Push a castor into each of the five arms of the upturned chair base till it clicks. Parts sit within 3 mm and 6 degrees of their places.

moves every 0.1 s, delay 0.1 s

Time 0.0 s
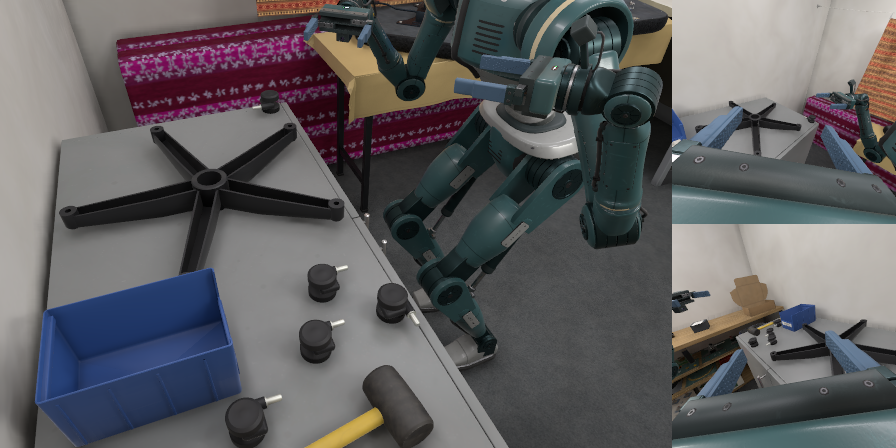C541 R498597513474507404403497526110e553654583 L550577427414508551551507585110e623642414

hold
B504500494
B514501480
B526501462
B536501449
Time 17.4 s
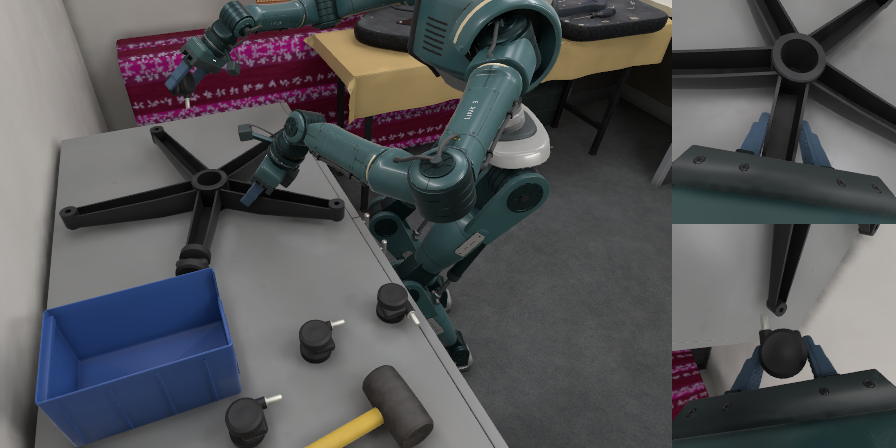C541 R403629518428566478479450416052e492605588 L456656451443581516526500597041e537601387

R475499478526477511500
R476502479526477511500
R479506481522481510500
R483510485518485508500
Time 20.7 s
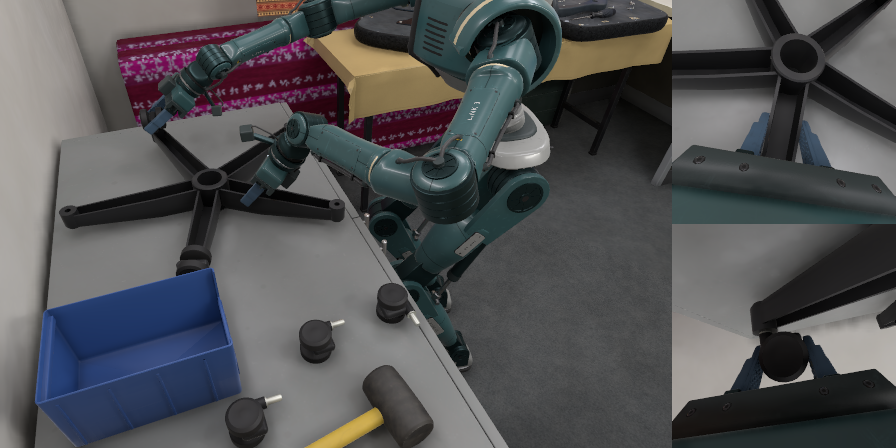C541 R389643503423559477530502405052e488602564 L456655451442579517527499596040e538601387

R500499500500500499518 L500504499499499498520
L500503500
L499500501499500499500
R501501501 L500496500e498494499
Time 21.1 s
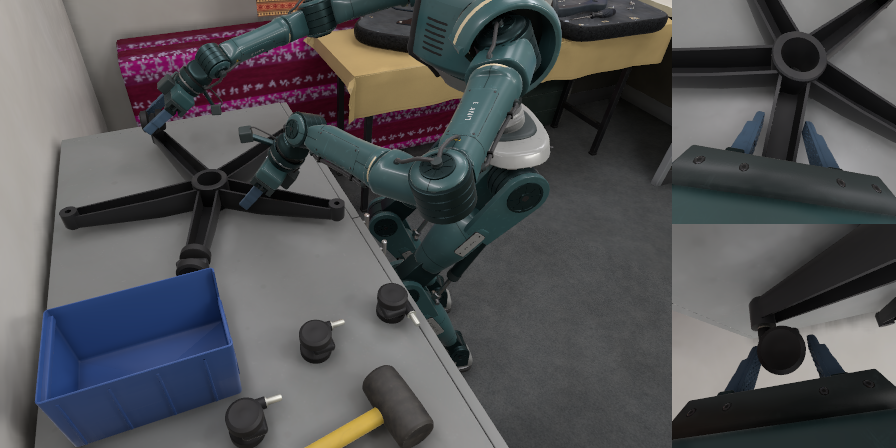C541 R389643503423560476531502405070e488601564 L456656451443580516526500597061e537602387

R504491501499501499500 L503487498499499499500
R510479499497502498505 L508477495499496499525
R519469493493504494500 L515470488499490499500
R528465485487507489500 L522467480498482498500
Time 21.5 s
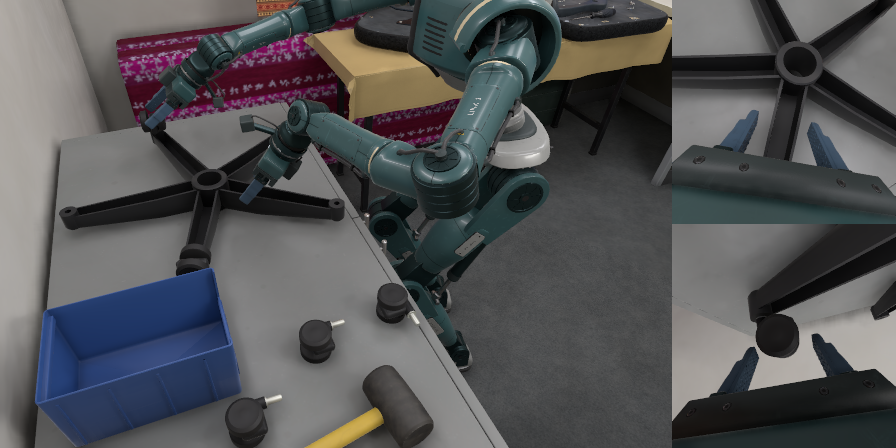C541 R392636502424561476528498404075e488600567 L458649449443581512522501598074e538598386

R535470478482510485500 L527474474498475497500
R537479475480512483500 L528484470498471498500
R537488472480513481500 L528492468498469500500
R538492470480514480500 L529496468498468501500
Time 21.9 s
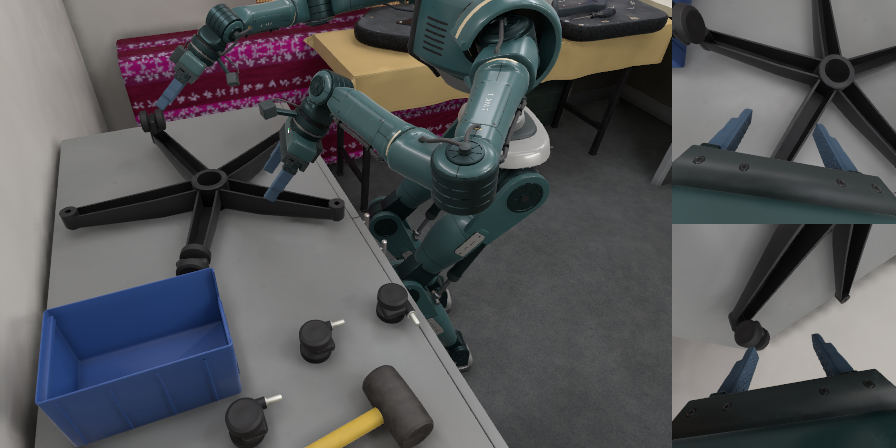C541 R409624491437571468505463407075e487597569 L471639435445582485478503597085e543594382

R538494470480516479500 L530498467499467502500
R537496470481516479500e503510483 L530499468500468503500
R537498470482516478500e504511482 L531500467500468503500
R538499471483516478500e505512482 L532501468501467503500
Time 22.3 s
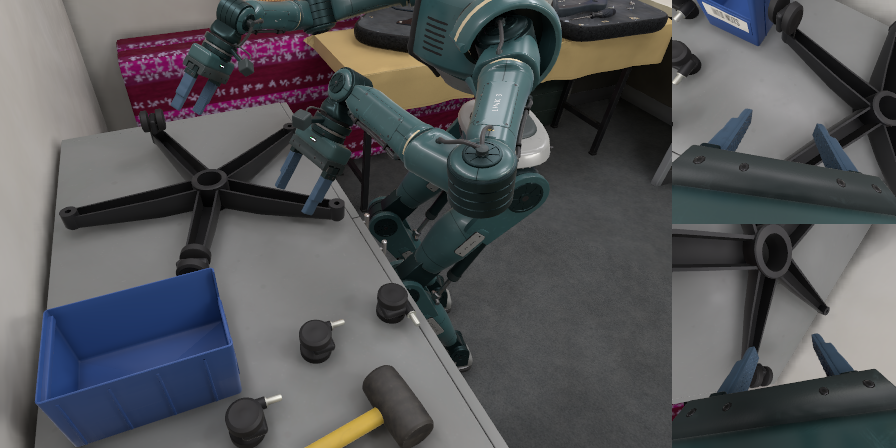C541 R425622478452578460469442425075e488601562 L484638421456580460435502576085e549593380

R537501471484516477500 L533500469502467503500
R537502470485517476500 L534501469503468503500
R537503471486518476500 L533501469503468502500
R536504472487518476500 L533501470502468500500
